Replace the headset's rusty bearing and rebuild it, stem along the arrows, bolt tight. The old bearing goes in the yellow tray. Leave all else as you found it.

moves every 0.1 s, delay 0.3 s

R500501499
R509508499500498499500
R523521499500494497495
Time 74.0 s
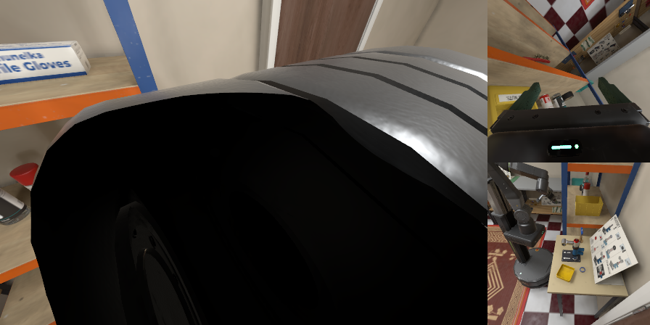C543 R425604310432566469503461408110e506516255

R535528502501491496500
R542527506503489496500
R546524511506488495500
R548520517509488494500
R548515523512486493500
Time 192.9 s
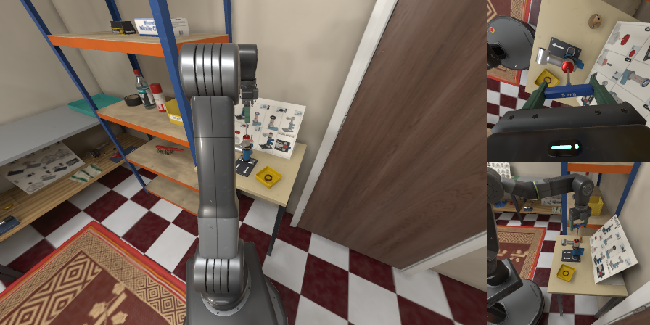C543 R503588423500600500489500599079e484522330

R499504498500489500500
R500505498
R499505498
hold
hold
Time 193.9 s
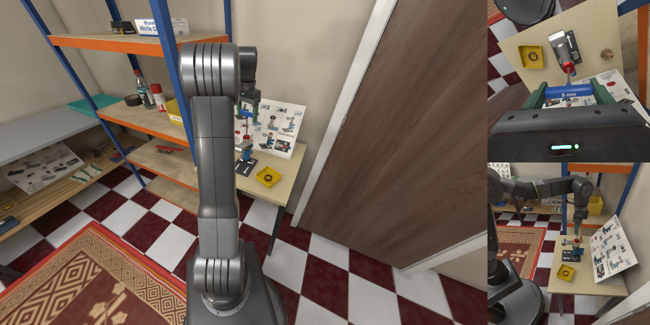C543 R503589423500600500426500567079e484522330

R499503499501558500500
R499503499501557500500
R499503499501557500500
R499503499500558500500
R499503499501558500500
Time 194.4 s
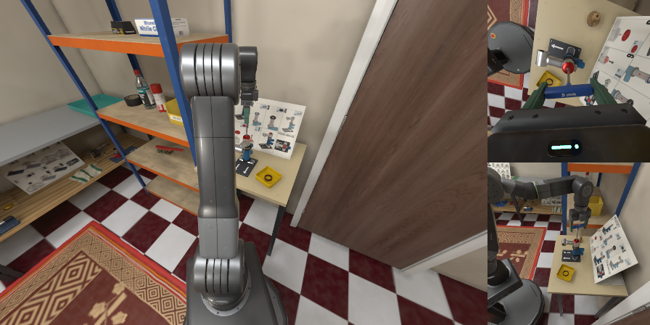C543 R503590423500600499518501598079e484522330

R499503499501558500500
R499503499501558500500
R500503500501558500500
R500503500501558500500
R499503499501558499500
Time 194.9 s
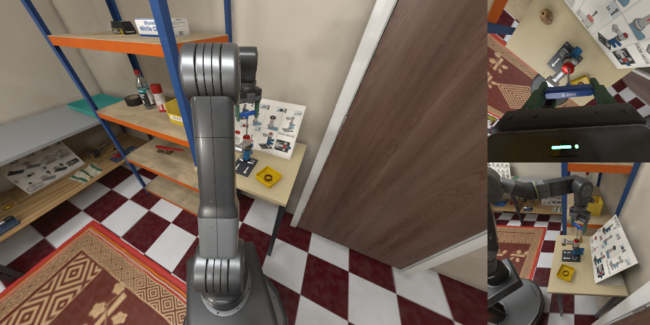C543 R503590422500600499596500529079e484522330

R499503499501558499500
R500503499501557499500
R500503499501557499500
R500503499501558499500
R500503499501558499500
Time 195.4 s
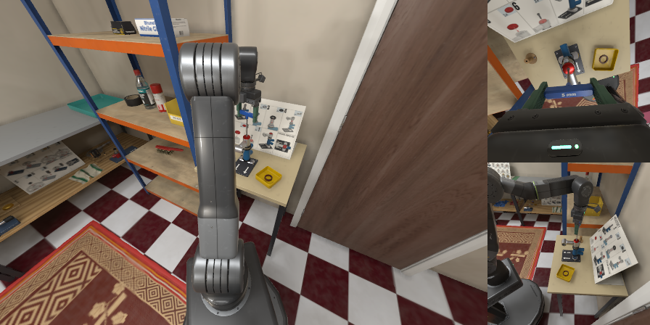C543 R503590422500600499569500428079e485522330

R500503499500558499500
R500503499500558499500
R500503499500558499500
R500503499500558499500
R500503499500554499500
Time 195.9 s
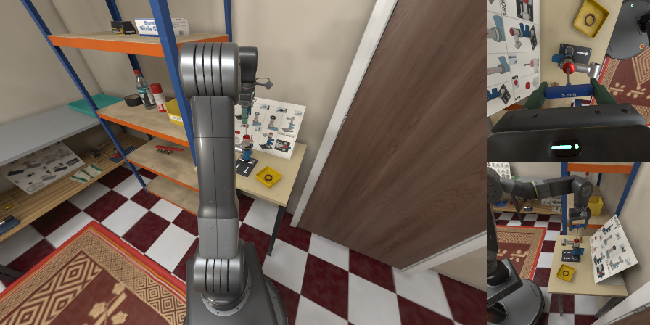C543 R503590422499600500467499405079e485522330

R500502499500533499500
R499500499500512499500
R499498498
R500495498501496499500
R500495498501476499500
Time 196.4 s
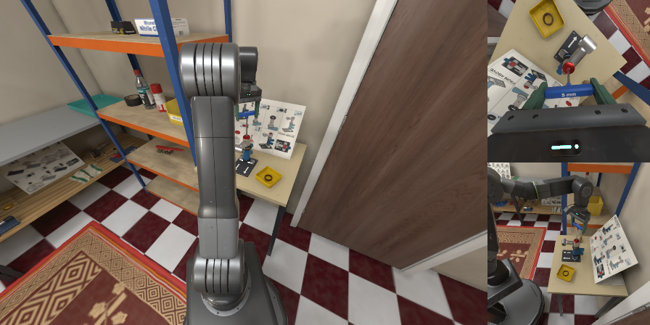C543 R503590423499600500405499470079e484522330

R499498498500454500500
R499500498500445500500
R500501498500444500500
R499500498500443500500
R499500498500443500500
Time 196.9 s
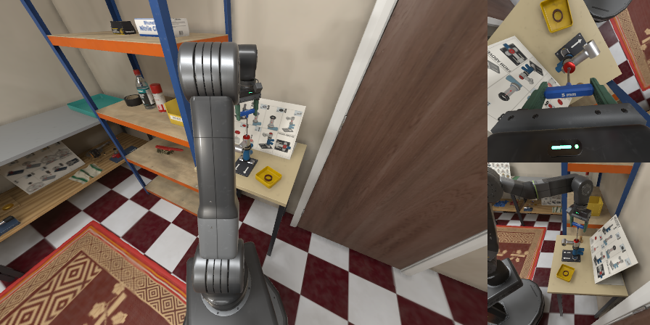C543 R503588422500600500421500439079e484522329

R499500498500443500500
R500500498500444500500
R500500499500444500500
R499501499500443500500
R499501499500443500500
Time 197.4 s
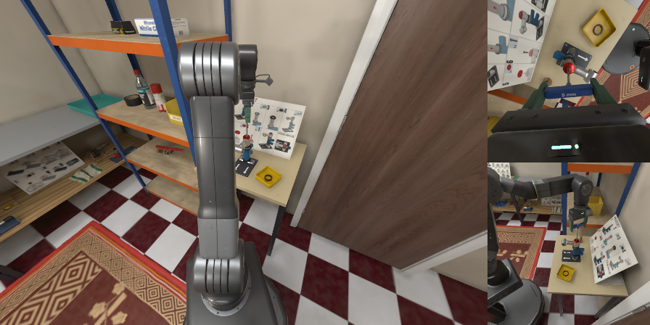C543 R503588422500600500518500402079e484522329

R499500499500443500500
R499500499500443500500
R499500498500443500500
R499500498501443500500
R499500499501444500500
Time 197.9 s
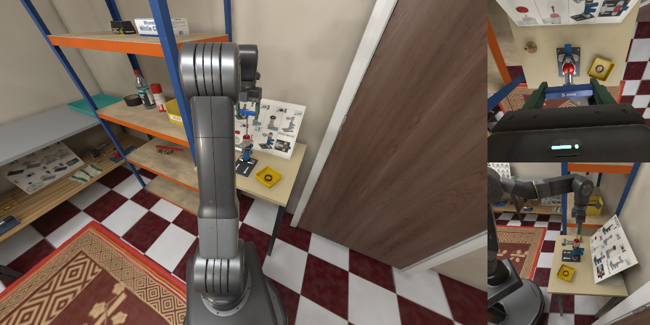C543 R503588422500600500596500471079e484522330

R499500499500444499500
R499501499500443499500
R499501499500443500500
R499500498500443500500
R499500498500443500500
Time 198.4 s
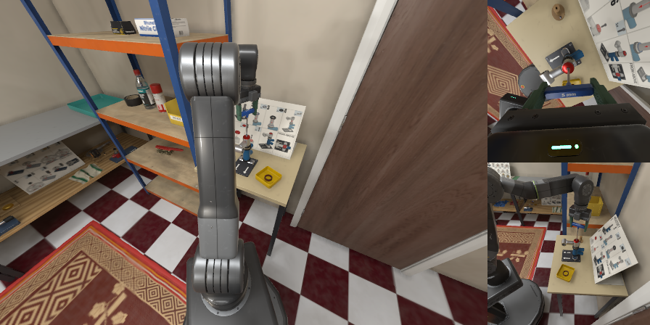C543 R503588423500600500570500571079e484522330

R499500498500443500500
R499500499501443500500
R499500499501447500500
R499502498500468500500
R499504498500490500500
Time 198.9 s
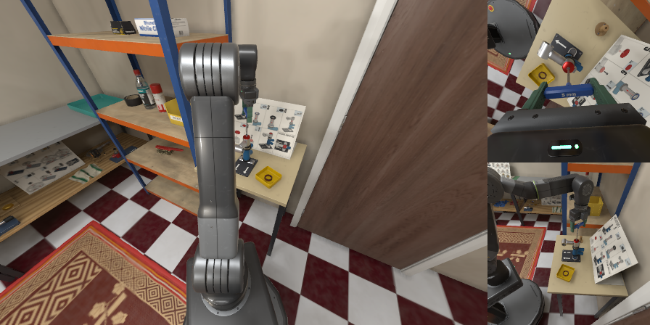C543 R503588422500600499468501595079e484522330

R499505498
R499505498500500500500
hold
hold
R499503499500524500500
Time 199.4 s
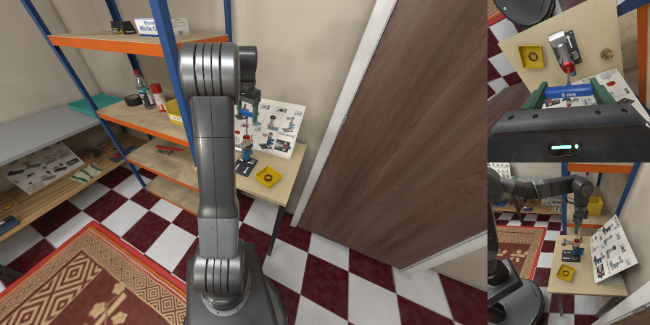C543 R503589422500600500426500567079e484522330

R499503499500549500500
R499503499500557500500
R499503499500557500500
R500503499500557500500
R500503499500558500500
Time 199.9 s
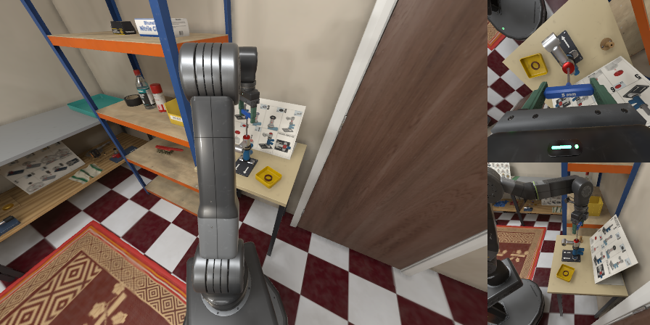C543 R503590423500600500454500589079e484522330

R499503499501558500500
R499503499501558499500
R499503499500558500500
R500503499501557500500
R499503499501557500500
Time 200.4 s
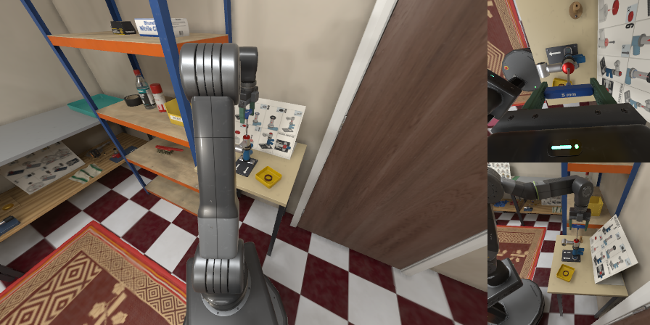C543 R503590422500600500558501581079e484522330

R499503499501558499500
R499503499500558499500
R500503499501558500500
R500503499501558500500
R500503499501558499500
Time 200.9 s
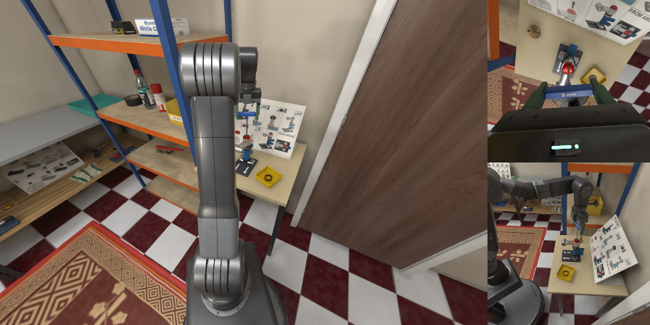C543 R503590422500600499599500486079e484522330

R499503499500557499500
R500503499500557499500
R500503499500558499500
R500503499501558499500
R500503499501558499500
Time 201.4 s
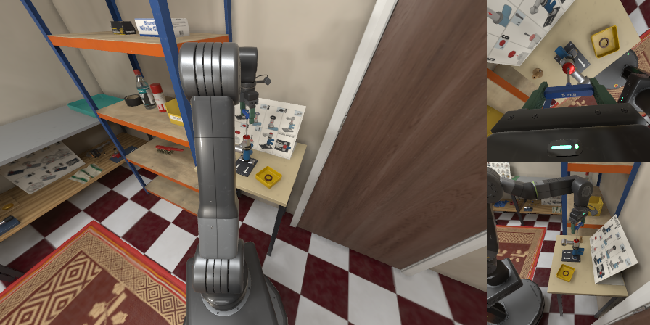C543 R503590422499600500532500405079e485522330

R500503499500558499500
R500503499500558499500
R499503499500554499500
R499502499500533499500
R500500499500511499500
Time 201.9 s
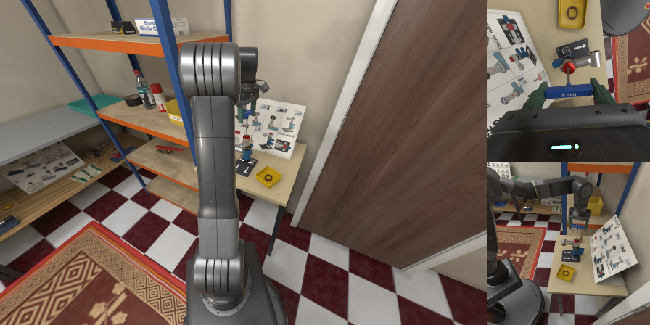C543 R503590422499600500430499428079e485522330

R500498498
R500495498500497499500
R500495498500476499500
R499498498500454499500
R498500498500445500500
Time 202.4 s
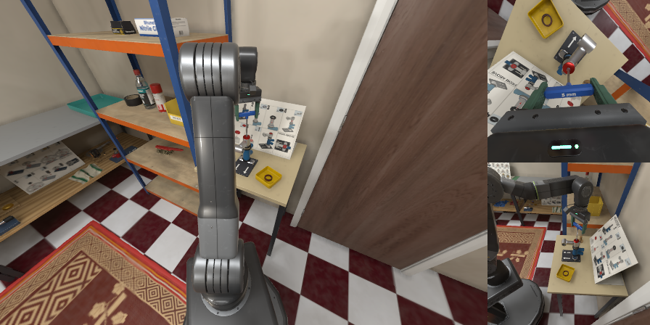C543 R503590422499600500404499471079e484522330

R499500498500444500500
R500500498500444500500
R500500498500443500500
R499501498500443500500
R499501499500443500500
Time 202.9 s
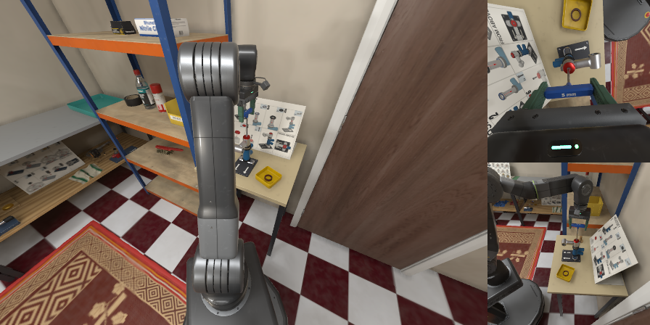C543 R503588422500600500454500411079e484522329

R499500499500443500500
R500500498500444500500
R500500498500444500500
R499500499500443500500
R499500499500443500500
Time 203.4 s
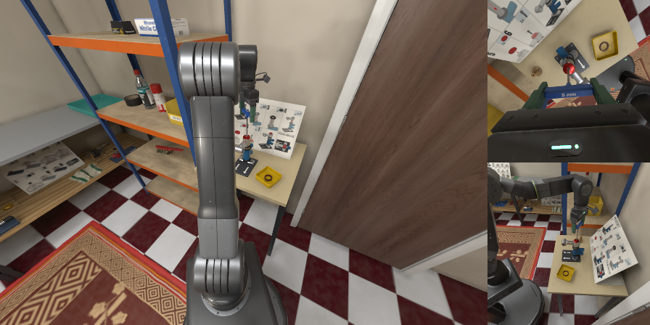C543 R503588422500600500558500419079e484522329

R499501499500443500500
R499501499500443500500
R499500499500443499500
R499500498500443499500
R499500498500443500500
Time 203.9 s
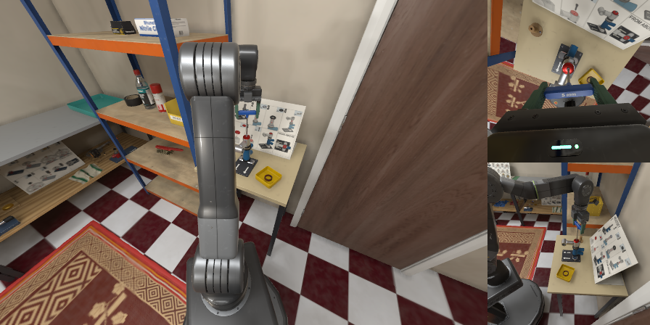C543 R503588422500600500599500514079e484522330

R499500499500444500500
R499500499500444500500
R498500499500443500500
R498500498501443500500
R499501498501443500500
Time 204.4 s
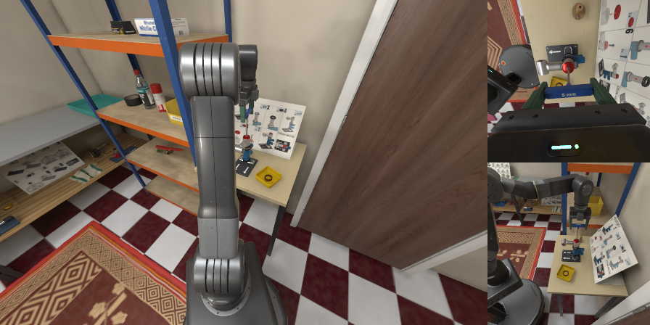C543 R503588422500600499532500595079e484522330

R499501498500447500500
R499502499500468500500
R499503499500489500500
R499505498
R499505498
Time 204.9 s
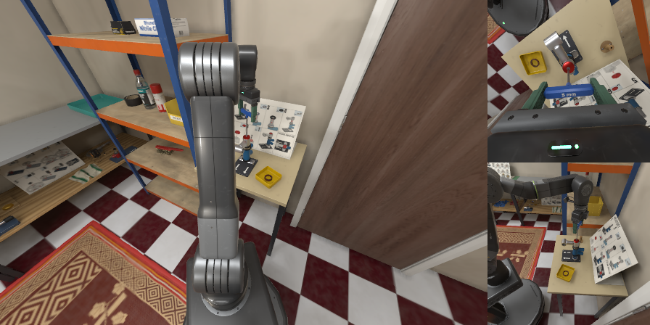C543 R503589422500600500432500574079e484522330

hold
hold
R500503499500525500500
R500503499500549500500
R500503499500556500500
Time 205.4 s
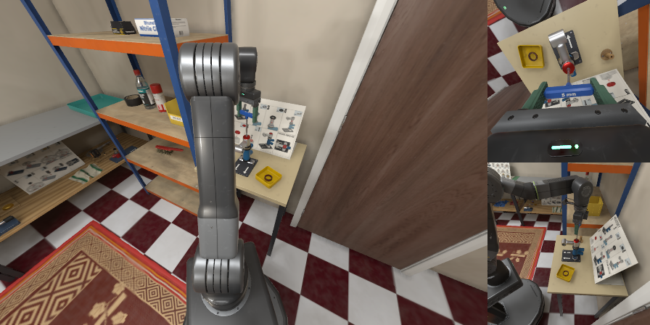C543 R503590423500600500425500566079e484522330

R499503499500557500500
R499503499500558499500
R499503499500558499500
R500503499501558500500
R500503498501558500500
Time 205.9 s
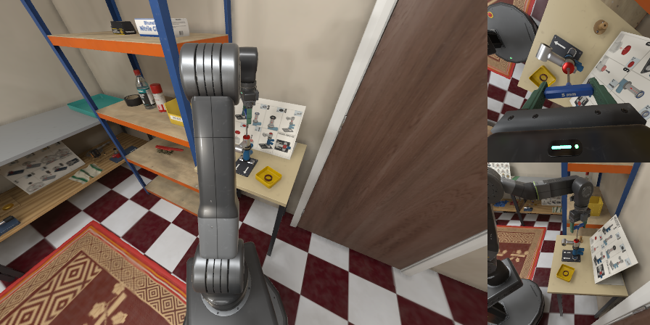C543 R503590423500600499495500600079e484522330

R499503499501558500500
R499503499500558500500
R499503499500558500500
R499503499501558500500
R499503499501557499500
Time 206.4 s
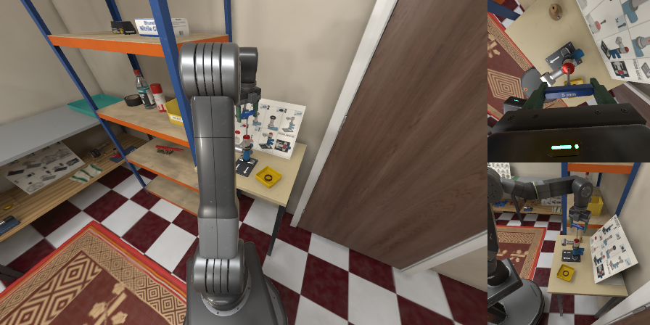C543 R503590422500600500587500549079e484522330

R500503499501557499500
R500503499501558500500
R500503499501558500500
R499503499500558499500
R499503499500558499500
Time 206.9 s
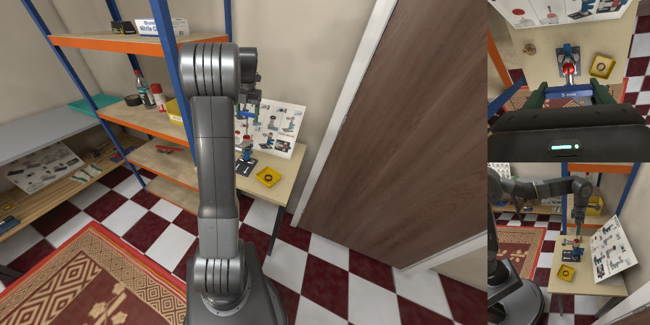C543 R503590422500600500584500445079e485522330

R500503499500558499500
R500503499501558499500
R500503499500558499500
R500503499500558499500
R500503499500558499500
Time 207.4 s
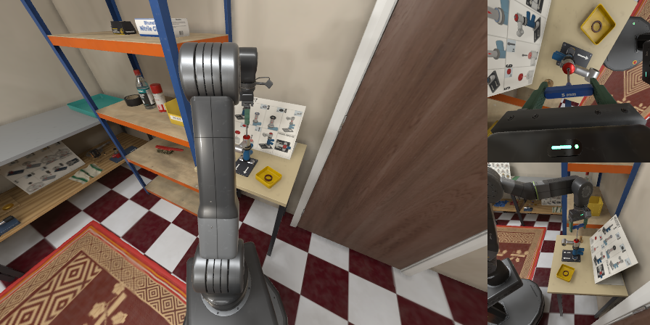C543 R503590422499600500489500401079e484522330

R500503499500554499500
R499502498500533499500
R499500498500511499500
R499498498
R500495498500497499500
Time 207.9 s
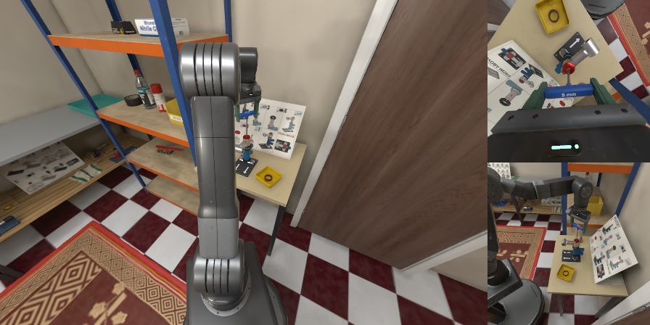C543 R503590423499600500407499463079e484522330

R500495498500476500500
R499498498500454500500
R499500498500445500500
R499500498500444500500
R499500498500444500500
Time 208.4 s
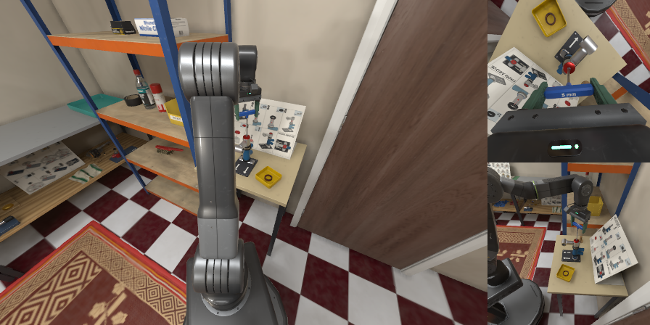C543 R503589422500600500410500457079e484522330

R500501498500443500500
R500501498500443500500
R499500499500444500500
R499500499500443500500
R499500499500443500500
